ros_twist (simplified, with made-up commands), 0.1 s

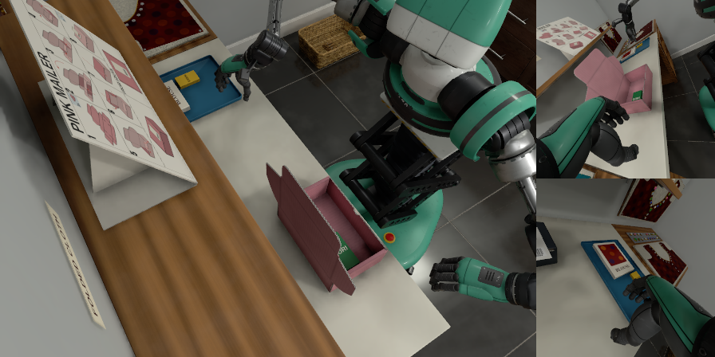R 505 -299 942, 6 4 -100, 49 -87 -1, 63, tips 14 7 125, 21 85 126, 4 86 125, -13 86 122, -27 88 109. L 372 431 969, 9 -15 -98, -48 86 -18, 47, tips 15 -16 124, 21 -78 125, 4 -78 125, -13 -78 121, -28 -81 109. Base. Camera 869 471 1884, -27 -43 -86, -85 52 1

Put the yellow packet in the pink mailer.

right_twist: {linear: {x: 0.074, y: -0.281, z: -0.009}, angular: {x: 0.00, y: -0.01, z: -0.54}}
right_gripper: {position: 0.064}
right_thumb: {thumb_x: 0.000, thumb_y: 0.000, thumb_z: 0.000}
right_index: {index_x: 0.000, index_y: 0.000, index_z: 0.000}
right_middle: {middle_x: 0.000, middle_y: 0.000, middle_z: 0.000}
right_ring: {ring_x: 0.000, ring_y: 0.000, ring_z: 0.000}
right_little: {little_x: 0.000, little_y: 0.000, little_z: 0.000}
left_twist: {linear: {x: 0.000, y: 0.000, z: 0.000}, angular: {x: 0.00, y: 0.00, z: 0.00}}
left_gripper: {position: 0.047}
left_thumb: {thumb_x: 0.000, thumb_y: 0.000, thumb_z: 0.000}
left_index: {index_x: 0.000, index_y: 0.000, index_z: 0.000}
left_middle: {middle_x: 0.000, middle_y: 0.000, middle_z: 0.000}
left_ring: {ring_x: 0.000, ring_y: 0.000, ring_z: 0.000}
left_little: {little_x: 0.000, little_y: 0.000, little_z: 0.000}
cmd_vel: {linear: {x: 0.000, y: 0.000}, angular: {z: 0.00}}
